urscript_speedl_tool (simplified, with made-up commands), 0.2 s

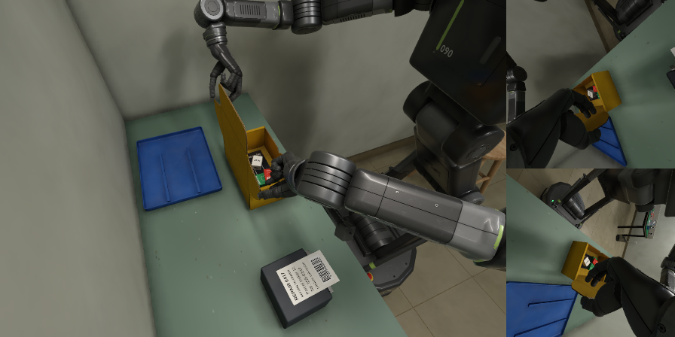R -100 484 673, -39 75 -54, 92 33 -20, 28, tips 15 26 125, 24 69 125, 6 68 125, -10 40 66, -21 39 59. L 32 496 346, -69 70 17, -51 -31 -80, 29, tips 15 -25 124, 24 -68 126, 7 -68 125, -10 -40 66, -22 -39 60. Base. Camera 676, 0 77 63, 100 0 0

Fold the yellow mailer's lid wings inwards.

right: speedl(in_tool([0.000, -0.001, 0.077, 0.00, 0.00, 0.00]), a=5)
right: rq_move(202)
right: set_thumb([0.000, 0.014, 0.000])
right: set_index([0.000, -0.012, 0.000])
right: set_middle([0.000, -0.015, 0.000])
right: set_ring([0.000, 0.000, 0.000])
right: set_little([0.000, 0.000, 0.000])
left: speedl(in_tool([0.001, -0.001, 0.076, 0.00, 0.00, 0.00]), a=5)
left: rq_move(199)
left: set_thumb([0.001, -0.008, 0.000])
left: set_index([0.000, 0.020, 0.000])
left: set_middle([0.000, 0.015, 0.000])
left: set_ring([0.000, 0.000, 0.000])
left: set_little([0.000, 0.000, 0.000])
set_base([0.000, 0.000, 0.00])
